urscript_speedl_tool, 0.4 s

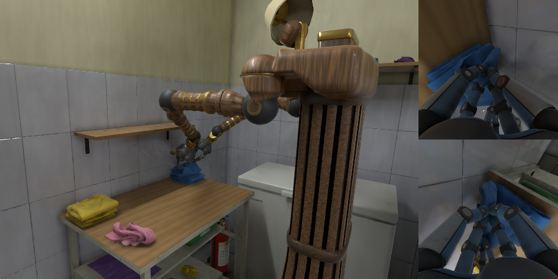R -106 457 1750, -61 77 18, 31 43 -85, 3, tips 0 -10 180, 13 1 181, -2 13 181, -9 1 180. L -189 463 1633, -36 77 52, -90 -43 1, 0, tips 0 7 182, 13 1 182, -2 -13 181, -11 -2 184. Base. Camera 592, 0 17 98, 100 -3 0

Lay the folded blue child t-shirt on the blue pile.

speedl(in_tool([0.005, 0.015, -0.002, -0.06, 0.04, -0.03]), a=5) # right
rq_move(255) # right
set_thumb([0.000, 0.000, 0.000]) # right
set_index([0.000, 0.000, 0.000]) # right
set_middle([0.000, 0.000, 0.000]) # right
set_ring([0.000, 0.000, 0.000]) # right
speedl(in_tool([0.008, -0.022, -0.026, 0.04, 0.05, 0.03]), a=5) # left
rq_move(255) # left
set_thumb([0.000, 0.000, 0.000]) # left
set_index([0.000, 0.000, 0.000]) # left
set_middle([0.000, 0.000, 0.000]) # left
set_ring([0.000, 0.000, 0.000]) # left
set_base([0.000, 0.000, 0.000])
